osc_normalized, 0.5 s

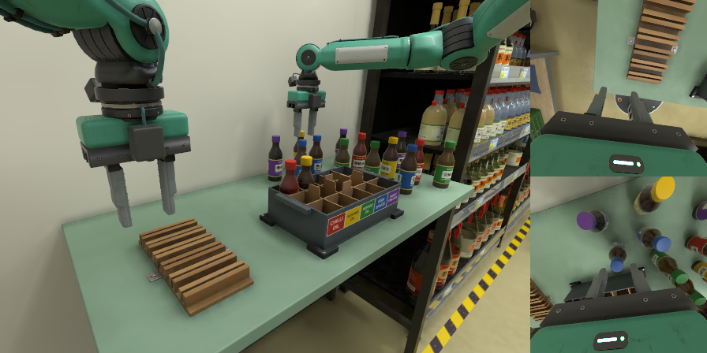R 661 -186 177, 0 1 -100, 0 -100 -1, 44. L 367 340 182, 0 0 -100, 8 -100 0, 44. Base. Camera 7 407 353, 77 -53 -35, -56 -83 2

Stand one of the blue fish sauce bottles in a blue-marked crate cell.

[0.004, 0.019, -0.122, 0.000, 0.000, 0.000, 0.20, 0.000, 0.000, 0.000, 0.000, 0.000, 0.000, 0.20, 0.000, 0.000, 0.000]
